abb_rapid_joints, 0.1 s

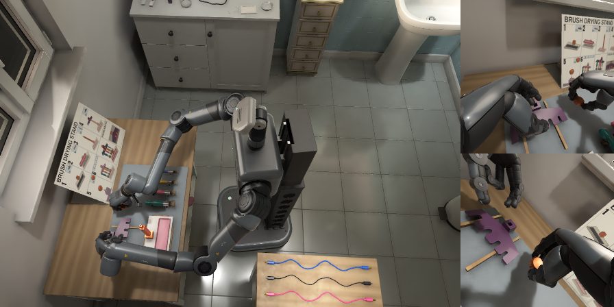R joints 62 21 -68 79 31 -68 67, 661 67 80, 1 1 -100, 99 14 1, 22, tips 17 26 123, 25 65 125, 6 65 124, -13 40 60. L joints 43 42 -22 71 82 -71 17, 684 212 122, -28 -58 -77, -96 23 18, 44, tips 17 -17 124, 26 -77 125, 6 -77 125, -13 -40 67. Torso joints 601. Base. Camera 204 591 1597, -4 -44 -90, -99 10 -1
T_ROB_R: MoveAbsJ [62.2,21.0,-67.8,79.0,31.1,-68.4,66.7], vmax, fine, tool0;
T_ROB_R: g_MoveTo 22.5;
T_ROB_R: Set_thumb [16.8,26.1,123.4];
T_ROB_R: Set_index [25.2,65.0,124.5];
T_ROB_R: Set_middle [5.6,65.1,124.3];
T_ROB_R: Set_ring [-13.2,40.2,59.8];
T_ROB_L: MoveAbsJ [43.3,41.9,-21.8,71.3,82.1,-70.8,16.7], vmax, fine, tool0;
T_ROB_L: g_MoveTo 43.6;
T_ROB_L: Set_thumb [16.7,-16.7,123.7];
T_ROB_L: Set_index [26.3,-76.8,124.8];
T_ROB_L: Set_middle [5.6,-76.8,124.8];
T_ROB_L: Set_ring [-13.1,-40.3,66.8];
Set_torso [601.5];
Set_base [0.0,0.0,0.0];

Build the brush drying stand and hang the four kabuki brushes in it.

T_ROB_R: MoveAbsJ [63.0,25.9,-64.8,88.5,34.9,-72.4,62.7], vmax, fine, tool0;
T_ROB_R: g_MoveTo 7.5;
T_ROB_R: Set_thumb [17.8,35.6,121.4];
T_ROB_R: Set_index [25.2,60.6,123.5];
T_ROB_R: Set_middle [5.6,60.6,123.0];
T_ROB_R: Set_ring [-13.2,40.7,57.6];
T_ROB_L: MoveAbsJ [49.3,39.8,-28.0,67.2,75.6,-71.2,17.2], vmax, fine, tool0;
T_ROB_L: g_MoveTo 43.9;
T_ROB_L: Set_thumb [16.7,-16.4,123.7];
T_ROB_L: Set_index [25.8,-76.9,124.8];
T_ROB_L: Set_middle [5.6,-76.8,124.7];
T_ROB_L: Set_ring [-13.2,-40.3,66.1];
